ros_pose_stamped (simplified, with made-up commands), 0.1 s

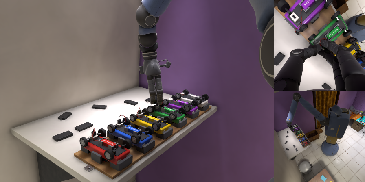R 241 -836 888, -17 8 -98, -8 99 10, 0, tips 0 -4 174, 15 13 179, -15 3 175. Base. Camera 356 108 1231, -4 -95 -31, -100 3 3
pose: {position: {x: 0.2406, y: -0.8357, z: 0.8885}, orientation: {x: 0.044, y: -0.995, z: -0.045, w: 0.081}}
gripper: {position: 0.0000}
thumb: {thumb_x: 0.0000, thumb_y: -0.0041, thumb_z: 0.1741}
index: {index_x: 0.0152, index_y: 0.0134, index_z: 0.1791}
middle: {middle_x: -0.0152, middle_y: 0.0028, middle_z: 0.1751}
base: {forward: 0.0000, left: 0.0000, turn_left: 0.000}

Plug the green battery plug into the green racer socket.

pose: {position: {x: 0.2402, y: -0.8347, z: 0.8841}, orientation: {x: 0.045, y: -0.995, z: -0.044, w: 0.082}}
thumb: {thumb_x: 0.0000, thumb_y: 0.0244, thumb_z: 0.1561}
index: {index_x: 0.0152, index_y: -0.0174, index_z: 0.1635}
middle: {middle_x: -0.0152, middle_y: -0.0159, middle_z: 0.1652}
